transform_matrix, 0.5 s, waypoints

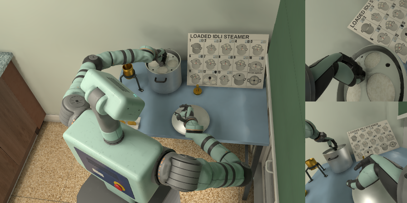R 440 43 148, 8 88 -47, 100 -9 0, 22, tips 12 16 104, 13 63 106, 5 37 63. L 671 280 174, 17 2 -99, -98 -9 -17, 18, tips 13 -25 104, 18 -58 105, 4 -54 105. Base. Camera -326 -490 1412, 46 42 -78, 55 -83 -12
right matrix: 0.044 0.996 0.083 0.440 0.468 -0.094 0.879 0.043 0.883 0.000 -0.470 0.148; gripper: 0.022; thumb: 0.012 0.016 0.104; index: 0.013 0.063 0.106; middle: 0.005 0.037 0.063
left matrix: 0.092 -0.982 0.165 0.671 -0.996 -0.090 0.018 0.280 -0.003 -0.166 -0.986 0.174; gripper: 0.018; thumb: 0.013 -0.025 0.104; index: 0.018 -0.058 0.105; middle: 0.004 -0.054 0.105
base: 0.000 0.000 0.000

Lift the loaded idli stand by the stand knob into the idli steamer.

right matrix: 0.043 0.996 0.084 0.439 0.466 -0.094 0.880 0.043 0.884 0.001 -0.468 0.148; thumb: 0.013 0.015 0.105; index: 0.012 0.064 0.106
left matrix: 0.092 -0.981 0.170 0.669 -0.996 -0.090 0.019 0.281 -0.003 -0.171 -0.985 0.168; gripper: 0.003; thumb: 0.016 -0.045 0.097; index: 0.017 -0.042 0.100; middle: 0.003 -0.047 0.102
